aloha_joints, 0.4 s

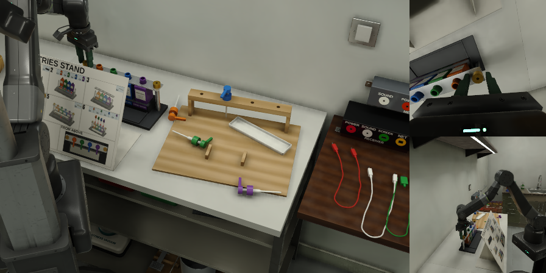R joints 14 48 73 0 59 -138, 596 -199 981, -1 0 -100, 82 57 0, 37. Torso joints 533. Base. Camera -1065 -189 2095, 71 -19 -67, -25 -97 1
[0.240, 0.842, 1.281, -0.001, 1.024, -2.415, 0.34, 0.533, 0.000, 0.000, 0.000]

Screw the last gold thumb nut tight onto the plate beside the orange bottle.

[0.240, 0.844, 1.278, -0.002, 1.026, -2.856, 0.19, 0.533, 0.000, 0.000, 0.000]
